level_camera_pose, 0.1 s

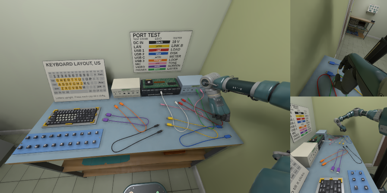R 427 470 309, 40 92 2, 2 1 -100, 7, tips 17 31 106, 18 63 108, 6 43 74, -10 40 66, -21 39 59. Base. Head -4 45. Camera 568, 0 71 70, 100 0 0
R607618327540592502502501400007t500500500i500500500m500500500r500500500l500500500 B500500500 E500500

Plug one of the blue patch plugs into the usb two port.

R607619327540592502502501400012t500495500i500505500l500500499
